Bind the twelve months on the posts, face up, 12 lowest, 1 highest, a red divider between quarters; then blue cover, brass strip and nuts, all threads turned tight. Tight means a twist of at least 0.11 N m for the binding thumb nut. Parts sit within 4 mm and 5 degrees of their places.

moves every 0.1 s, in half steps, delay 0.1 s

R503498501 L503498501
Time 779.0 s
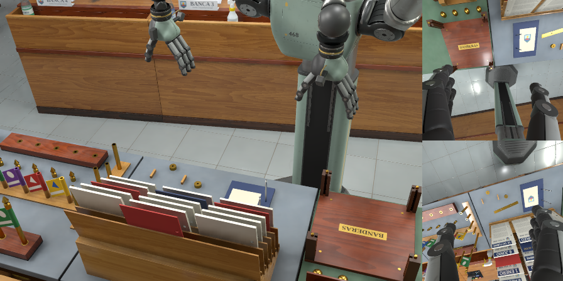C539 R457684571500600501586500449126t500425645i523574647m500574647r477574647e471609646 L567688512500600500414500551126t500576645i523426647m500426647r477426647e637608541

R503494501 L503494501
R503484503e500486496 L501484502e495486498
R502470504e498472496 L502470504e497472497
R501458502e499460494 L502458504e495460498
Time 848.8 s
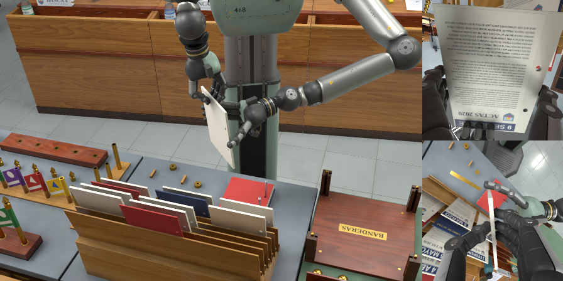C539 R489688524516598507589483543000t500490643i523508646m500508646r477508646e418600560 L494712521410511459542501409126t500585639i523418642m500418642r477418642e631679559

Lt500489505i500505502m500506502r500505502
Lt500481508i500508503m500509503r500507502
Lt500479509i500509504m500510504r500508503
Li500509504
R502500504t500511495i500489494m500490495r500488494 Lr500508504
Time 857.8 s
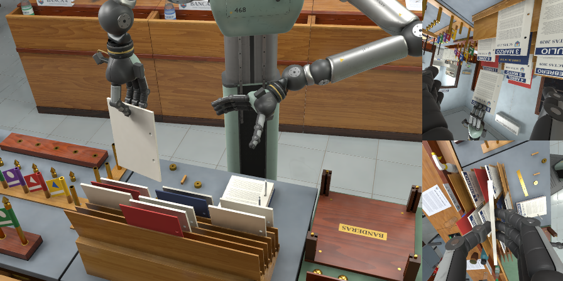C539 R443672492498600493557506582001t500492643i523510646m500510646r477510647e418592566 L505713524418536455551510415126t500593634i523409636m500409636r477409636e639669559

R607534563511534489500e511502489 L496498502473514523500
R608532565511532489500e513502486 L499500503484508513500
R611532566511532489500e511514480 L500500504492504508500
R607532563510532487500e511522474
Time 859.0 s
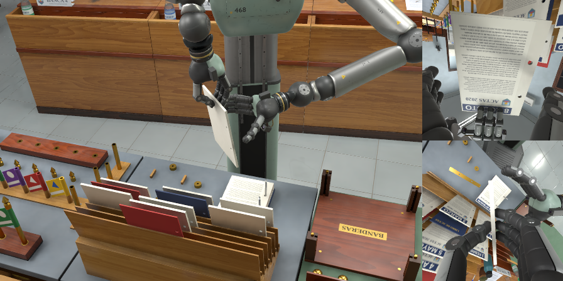C539 R492687520516598507589483543001t500491643i523510646m500510646r477509646e422598558 L503710525409511460540500408126t500593634i523409636m500409636r477409636e639676563

hold
hold
L499500503
R499500503
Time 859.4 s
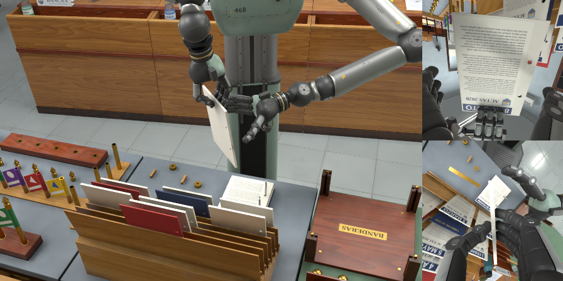C539 R492688519516598508589483543001t500491643i523510646m500510646r477509646e422598558 L503710524409511460540500408126t500593634i523409636m500409636r477409636e639676563

hold
hold
hold
L493500499
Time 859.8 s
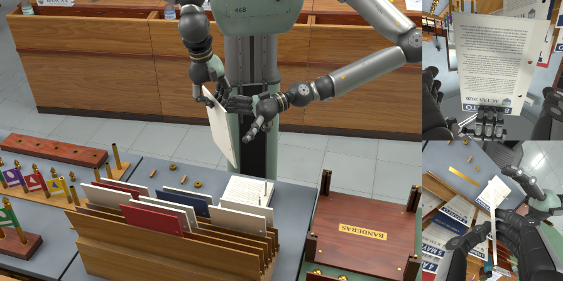C539 R492688519516598508589483543001t500491643i523510646m500510646r477509646e422598558 L503710525409511460540500408126t500593634i523409636m500409636r477409636e639676563

L484502494499500498500
L473502488501500497500
L468502486501500497500t500496503i500503502m500502502r500502502
Rt500510496 L471502488501500497500t500493505i500506504m500505504r500505504
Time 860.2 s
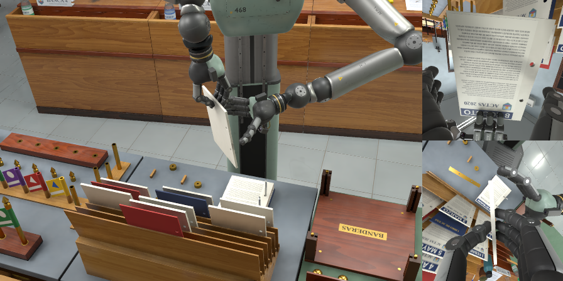C539 R492688519516598507589483543001t500491643i523510646m500510646r477509646e422598558 L500711523409512460540500408126t500593634i523409636m500409636r477409636e636677561

L482502493t500490507i500509506m500509506r500508506
L492500497499500498500t500493504i500511507r500511507
Lt500493504i500504503m500506504r500506504
Lt500494503i500504503m500505503r500506503
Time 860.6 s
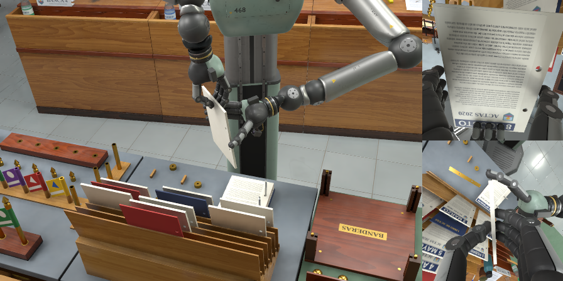C539 R492688519516598508589483543001t500491644i523510646m500510646r477509646e422598558 L495712520409513460540500408126t500585639i523418642m500417641r477418642e632677559

Lt500501500i500499499m500504503r500501500
Lt500495502i500505502m500503501r500505502
Lt500487505i500508503m500506502r500508503
Lt500480508i500511505m500508503r500511505
Lm500508503
hold
Lr500511504e495486487
